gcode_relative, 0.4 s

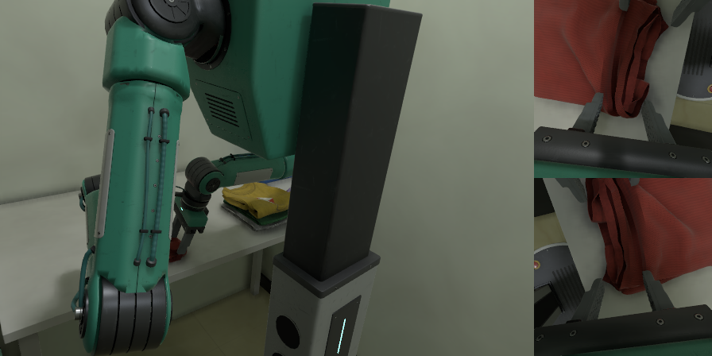R 281 98 51, 24 21 -95, 96 -17 21, 54. L 304 221 52, 19 -27 -95, -97 7 -22, 54. Base. Camera -475 513 603, 67 -63 -38, -66 -75 9

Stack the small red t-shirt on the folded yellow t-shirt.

T1 G91 G1 X-4.7 Y-2.6 Z-0.4 A0.8 B4.5 C0.8 S63.0
T2 G91 G1 X-5.0 Y0.0 Z-1.5 A0.5 B4.2 C-1.0 S63.1
